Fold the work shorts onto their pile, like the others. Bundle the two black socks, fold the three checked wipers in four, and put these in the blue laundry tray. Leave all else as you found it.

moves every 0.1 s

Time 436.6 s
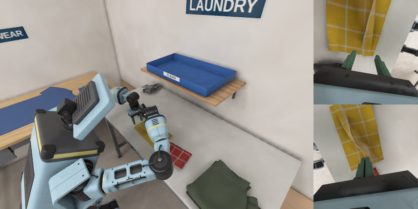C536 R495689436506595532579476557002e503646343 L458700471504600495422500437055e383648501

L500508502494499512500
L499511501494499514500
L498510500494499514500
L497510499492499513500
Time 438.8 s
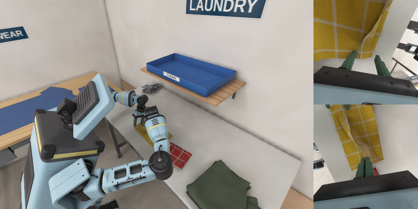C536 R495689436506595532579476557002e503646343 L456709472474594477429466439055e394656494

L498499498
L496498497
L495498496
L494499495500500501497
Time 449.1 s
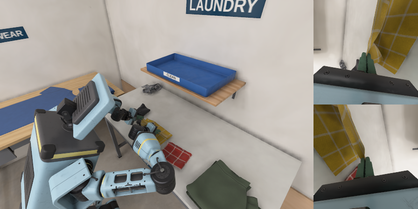C536 R500688430559558557550419530002e505650332 L469686466564558550457582461002e386640498

R500500499507501493500 L499501500506499493500
hold
R500500500 L500500500501500500500
L500500500
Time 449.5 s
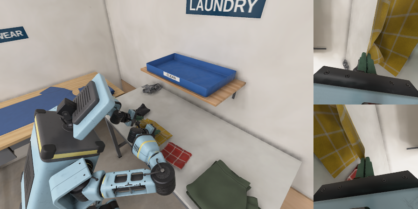C536 R500688430561553559547416526002e505652332 L469686466566553553461585464002e387641498

hold
L499500500
R497505498498500501500 L496504498500499503500
R494511495497500503500 L492510494501497507500
R493514494496500504500 L490513492502496509500
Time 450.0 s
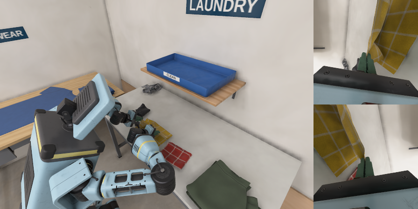C536 R498691429560555558549417528002e505652332 L467688465563556554458583464002e389641496

R493514494496500504500 L490514492502496509500
R493515495496499504500 L491514494501497509500
R494515495496499504500 L491514494500497509500e509500494
R494514495496500504500 L492515494500497509500
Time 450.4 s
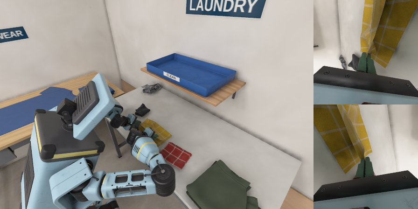C536 R495697427556562555554423533002e505654332 L463694462552563558449577463002e394642493

R495514495496500504500 L492515494500497508500
R495515496496499504500 L492516494500497508500
R496515496497499504500e500501499 L493516495500498508500
R498510497498500503500 L496511497499499506500
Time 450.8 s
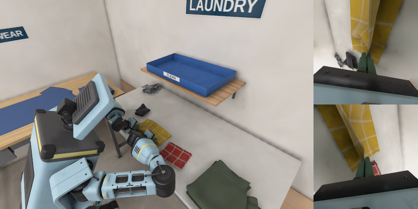C536 R493703425551568552558428537002e505656332 L460701460541568561441571461002e398645490

R499503499 L498504499
hold
hold
hold
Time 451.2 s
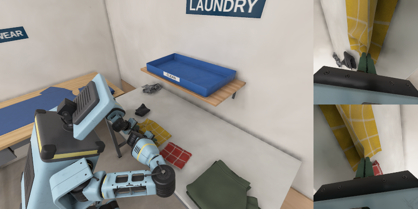C536 R493704425551569551559429538002e505655332 L459702459540569560440569460002e398645490

R500503500499500501500 L499504500500499501500
R499506499498500501500 L498507500500499502500
R499507499498500501500 L498507500500500503500
R499507499498499502500 L497506501500500503500
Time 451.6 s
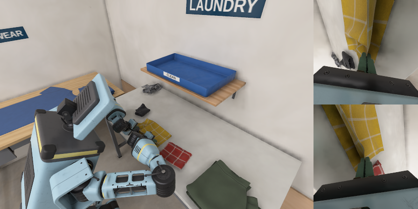C536 R492706424549571550560431540002e505656332 L458704459537571560438567460002e399646490

R500507499 L497504501500499503500
R500507498499500502500 L497503500500499503520
R500507498498500502500 L496501500
R499506499498500502500 L496500500
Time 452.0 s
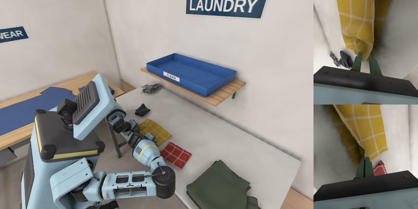C536 R492709424547574549562433542002e505657332 L457706460534572561436565459022e399647490

R499504500
hold
hold
hold
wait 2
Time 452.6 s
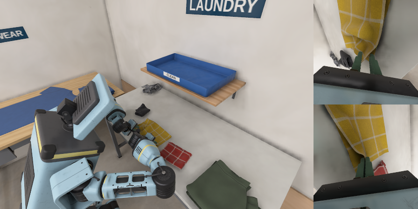C536 R492710424547574548562434542002e505658332 L456706460534572561436565459022e399647490

L498496497498501500504
L495492494496501500509
R499500501 L494491493494501499500e493492504
L495491493494502499504e493493504
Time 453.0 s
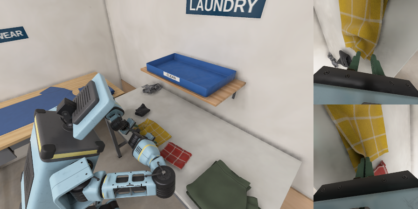C536 R492710424547574548562434542002e505657332 L455702457536575555436563456035e397645491

L495491493494502499500
L494492493494501500500
hold
L499499499
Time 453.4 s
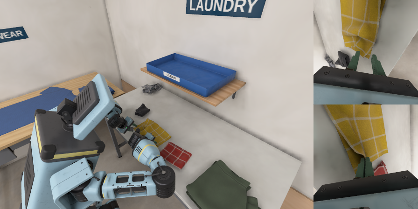C536 R492710424547574548562434542002e505658332 L453699455537578550435560453035e394644493

hold
L500500500
L499500501499500499500
L495502506496501497500
L491504512493502496500
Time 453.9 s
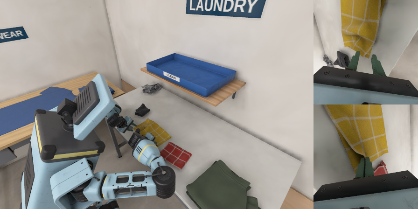C536 R492710424546574548562434542002e505658332 L451700457539579546437560451035e392645495

L490505515492503495500
L489505515492503495500
L489504515491503495500
L490504514492502495500
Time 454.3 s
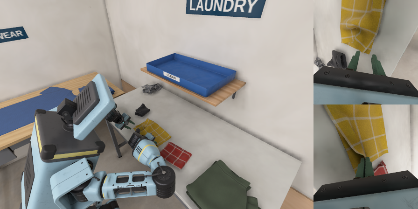C536 R492710424547574548562434542002e505658332 L447702464547581534439558446035e376649504

L494503509495501497500
hold
hold
hold
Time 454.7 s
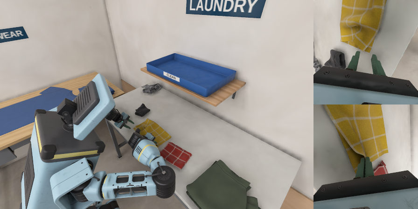C536 R492710424547574548562434542002e505658332 L446703465549582531439557445035e370650507

L498500506494503497500
L497499512488505494500
L496499514486506493500e452507509
L498498511487506492500e456506506
